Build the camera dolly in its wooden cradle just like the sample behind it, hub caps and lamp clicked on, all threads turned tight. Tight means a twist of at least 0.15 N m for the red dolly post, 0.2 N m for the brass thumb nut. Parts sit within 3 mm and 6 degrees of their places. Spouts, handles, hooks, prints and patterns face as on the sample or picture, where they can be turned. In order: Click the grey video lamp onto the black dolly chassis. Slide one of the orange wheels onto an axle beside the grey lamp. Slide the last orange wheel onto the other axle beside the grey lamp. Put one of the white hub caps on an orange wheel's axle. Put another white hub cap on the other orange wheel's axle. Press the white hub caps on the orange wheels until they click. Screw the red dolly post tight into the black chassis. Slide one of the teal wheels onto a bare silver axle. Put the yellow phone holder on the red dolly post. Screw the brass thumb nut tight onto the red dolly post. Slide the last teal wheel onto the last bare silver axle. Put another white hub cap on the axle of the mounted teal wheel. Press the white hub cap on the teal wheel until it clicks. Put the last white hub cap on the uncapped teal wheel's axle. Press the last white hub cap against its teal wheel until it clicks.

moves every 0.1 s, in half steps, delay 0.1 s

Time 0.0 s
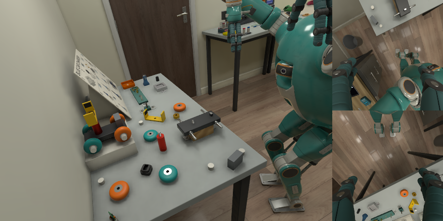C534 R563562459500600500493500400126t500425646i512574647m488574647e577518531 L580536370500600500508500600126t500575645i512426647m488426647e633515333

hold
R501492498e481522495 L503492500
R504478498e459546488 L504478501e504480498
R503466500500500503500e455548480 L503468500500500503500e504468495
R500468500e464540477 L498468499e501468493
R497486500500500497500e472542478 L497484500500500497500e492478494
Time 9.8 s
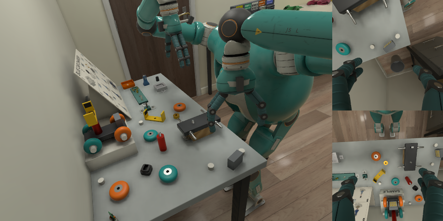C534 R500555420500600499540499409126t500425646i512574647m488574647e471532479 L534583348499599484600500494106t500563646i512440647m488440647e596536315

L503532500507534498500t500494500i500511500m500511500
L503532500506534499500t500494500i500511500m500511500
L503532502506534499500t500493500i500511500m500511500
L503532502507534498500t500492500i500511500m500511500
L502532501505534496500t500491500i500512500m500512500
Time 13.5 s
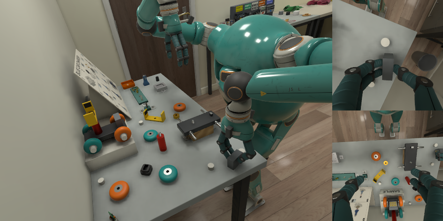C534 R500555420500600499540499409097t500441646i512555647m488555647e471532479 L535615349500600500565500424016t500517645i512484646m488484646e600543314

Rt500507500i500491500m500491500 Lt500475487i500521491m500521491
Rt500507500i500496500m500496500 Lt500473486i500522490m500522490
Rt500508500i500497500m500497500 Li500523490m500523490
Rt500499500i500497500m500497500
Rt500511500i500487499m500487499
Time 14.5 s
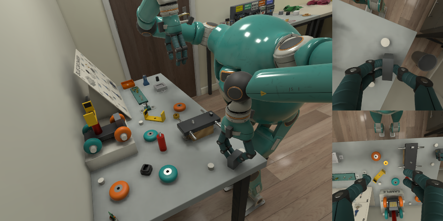C534 R500556420500600499540499409069t500455646i512542647m488542647e471532480 L535614349500600500565500424015t500517644i512485646m488485646e600543314

R496554522498500506500e490496545 L498478506500508500500
R495576529498500506500e490494558 L499474512500516500500
R494590534498500506500e489504560 L497472518500526500500
R492596537498500506500e485528552 L494474524500532500500
R492598537496500505500e484544543 L495478526501534498500
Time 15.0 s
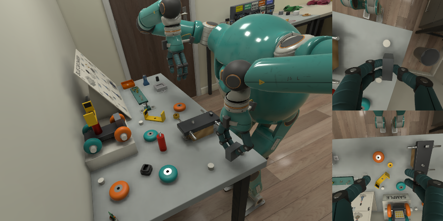C534 R499576427495600498540500408072t500455645i512544646m488544646e469532492 L535608352499600500552501415015t500517644i512485646m488485646e599542314

R494598534496500505500 L494478528500536500500
R494598534498500506500 L495478529500536500500e473494502
R495592529498500506500 L495480529500536500500
R496584525498500506500 L494482531500536500500
R497566518498500506500 L494484531500536500500
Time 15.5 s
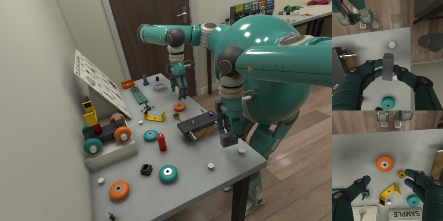C534 R497602436489599495540500408072t500455645i512544646m488544646e465545502 L533602360500600500520500402015t500517644i512485646m488485646e593541314

R497542510 L494482531500536500500
R499522504 L496484532500536500500
R500508503 L494484534500538500500
L494486534500538500500
R500500500 L494486534500536500500
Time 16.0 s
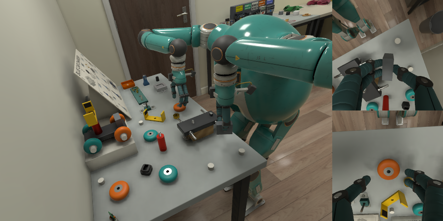C534 R496610438487599495540500408072t500455645i512544646m488544646e464551504 L532598369500600500485500401015t500517644i512485646m488485646e584542314

L493486532500536500500
L493488532500536500500
L494488534501536498500
L494488534501536498500e459496514
L492490534500536500500e459496511
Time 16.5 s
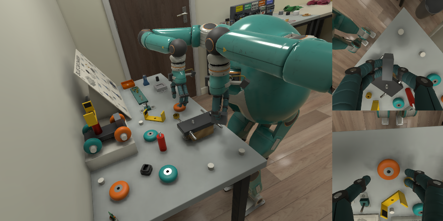C534 R496610438487599495540500408072t500455645i512544646m488544646e464551504 L530594378500600501452501412015t500517644i512485646m488485646e572543316

L493492535500536500500e457500513
L493492535500536500500e458498515
L493492535500536500500
L493494535500536500500
L493498535502536501500
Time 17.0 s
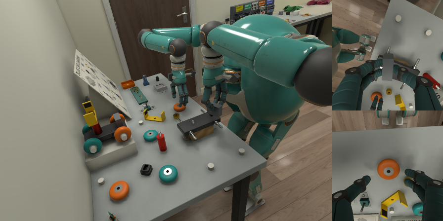C534 R496610438487599495540500408072t500455645i512544646m488544646e464551505 L528592388500600500424500435015t500517644i512485646m488485646e561542320

L494500534502534501500
L495502529500530500500
L496502522500524500500
L497502513500516500500
L499502507500508500500
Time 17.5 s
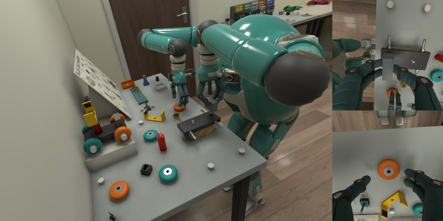C534 R496610438487599495540500408072t500455645i512544646m488544646e464551504 L526592395500600500409500458015t500517644i512485646m488485646e551543325

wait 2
L500500500
hold
L500502500
L500504500501500498500
L498508499502502497500
L498512499502500494500
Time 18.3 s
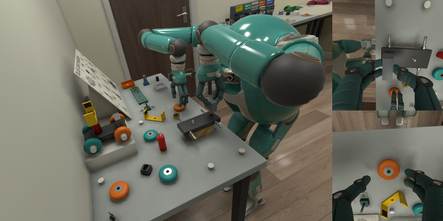C534 R496610438487599494540500408072t500455645i512544646m488544646e464551505 L526593396500600501408501460015t500517644i512485646m488485646e549544325

L498516499502500494500
L498516499
L500516500501500498500
L502516501
L500514500
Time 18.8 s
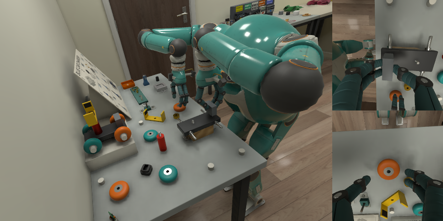C534 R496610438487599495540500408072t500455645i512544646m488544646e464551505 L526597396504600503408505461015t500517644i512485646m488485646e549547325

L500512500
L500510500
L500506500
hold
hold
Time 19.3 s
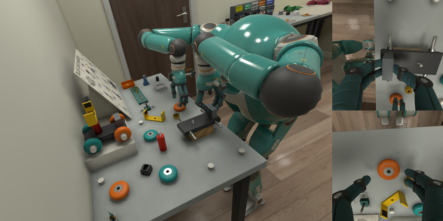C534 R496610438487599495540500408072t500455645i512544646m488544646e464551505 L526600396504600503408505460015t500517644i512485646m488485646e549549325

L498504499
L498508499t500474487i500522490m500522490
L496512499
L494518498
L492522497
L492526497t500473486i500523490m500523490
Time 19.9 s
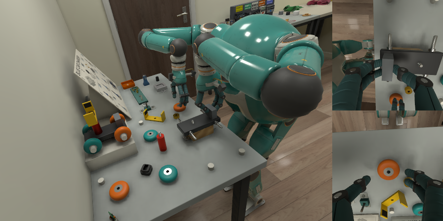C534 R496610438487599494540500408072t500455645i512544646m488544646e464551505 L526600396504600503408505461015t500516644i512484646m488484646e549550324

L492528497t500472484i500525489m500525489
L491530495t500472485
hold
hold
hold
L500514500t500486495i500514496m500514496
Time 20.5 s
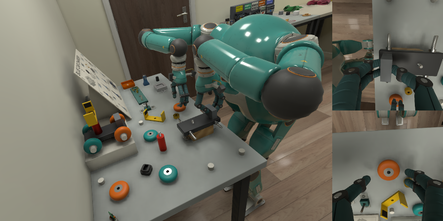C534 R497611438487599494540500408072t500455645i512544646m488544646e464551505 L525601395505600503408505461015t500513642i512482646m488482646e549551324

L505502504t500501500i500501500m500501500
L505502504t500501500i500499500m500499500
Lt500502499i500497500m500497500
L503498502t500502500i500496500m500496500
L502490501t500508501i500492500m500491500e502486501
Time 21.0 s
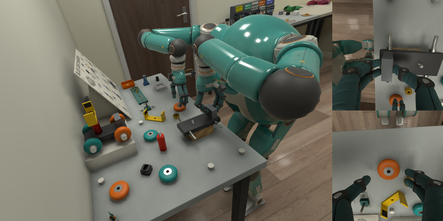C534 R496610438487599495540500408072t500455645i512544646m488544646e464551505 L526601396504600503408505460021t500518643i512480646m488480646e549550324

L500478497t500520502i500484500m500484500
L496470495500496500500t500529501i500479500m500479500
L485464483500490500500t500520501
L473466469502484501500
L457474451502476501500i500495500
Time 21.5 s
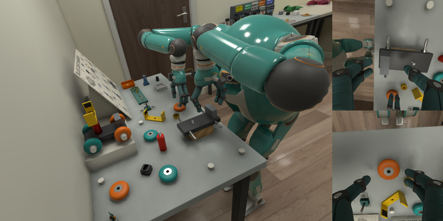C534 R496610438487599494540500408072t500455645i512544646m488544646e464551505 L524594393504600503410505456069t500544645i512459646m488459646e551546324

L442482440500470503500m500498500
L432494435502466504500
L426504435502464504500e517502491
L423510436502464504500
L422512434501464506500
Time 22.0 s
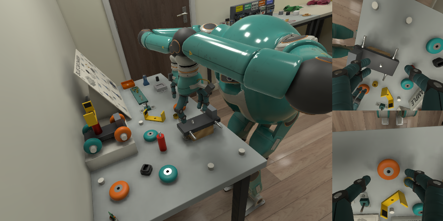C534 R496610438487599495540500408072t500455645i512544646m488544646e464551505 L506591377500600506428504431072t500545645i512456646m488456646e557546321

L423516436499464504500
L422516437499464504500
L421518439499464504500
L421522442498464506500
L421524442498464506500e469506517
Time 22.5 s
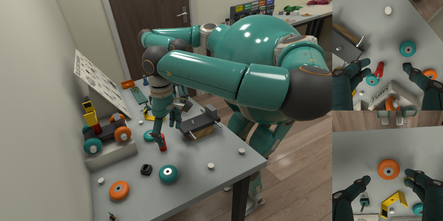C534 R496610438487599495540500408072t500455645i512544646m488544646e464551504 L485595359495600506456503410072t500545645i512456646m488456646e554549322

L422524444501466506500
L420524446499466507500
L422530444498464506500
L420530446498464506500
L421530449496464505500
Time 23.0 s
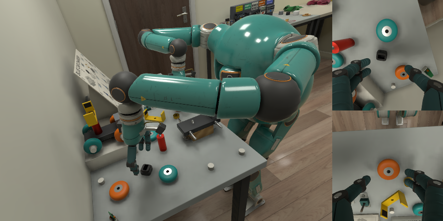C534 R496610438487599495540500408072t500455645i512544646m488544646e464551504 L463603343489599503488502401072t500545645i512456646m488456646e543553328

L427528457496468505500
L439526465498474506500
L457520474498480503500
L472514484498488503500
L486506495
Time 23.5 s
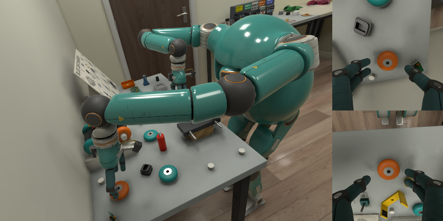C534 R496610438487599495540500408072t500455645i512544646m488544646e464551504 L447610332487599498514500401072t500545645i512456646m488456646e529557341

L496502499499498502500
hold
L499500502500500500500
hold
hold
